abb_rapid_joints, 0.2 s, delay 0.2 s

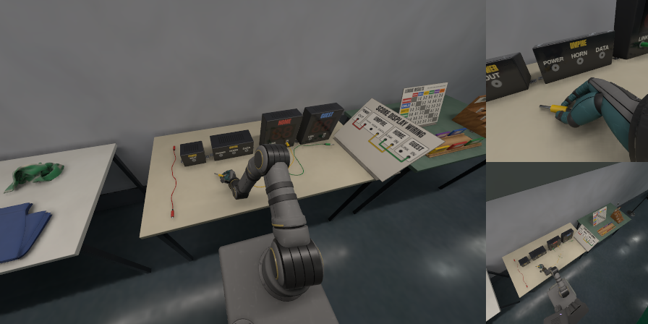R joints 7 63 16 109 -2 -52 51, 570 121 11, 50 65 -57, 80 -61 0, 3, tips 13 28 104, 13 50 105, 6 37 57. Torso joints 589. Base. Head -14 49. Camera 16 140 758, 64 -16 -76, -24 -97 0
MoveAbsJ [6.9,62.8,16.4,109.0,-1.7,-52.1,51.1], vmax, fine, tool0;
g_MoveTo 2.9;
Set_thumb [13.3,28.0,103.8];
Set_index [13.3,50.0,104.9];
Set_middle [5.8,36.8,56.6];
Set_torso [588.6];
Set_base [0.0,0.0,0.0];
Set_head [-14.0,49.1];

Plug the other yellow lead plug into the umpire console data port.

MoveAbsJ [7.8,55.4,17.6,113.7,-0.1,-49.5,50.9], vmax, fine, tool0;
g_MoveTo 0.0;
Set_thumb [14.0,34.4,101.8];
Set_index [14.3,43.8,102.9];
Set_middle [5.8,36.8,54.2];
Set_base [-0.1,0.1,0.0];
Set_head [-13.9,49.1];
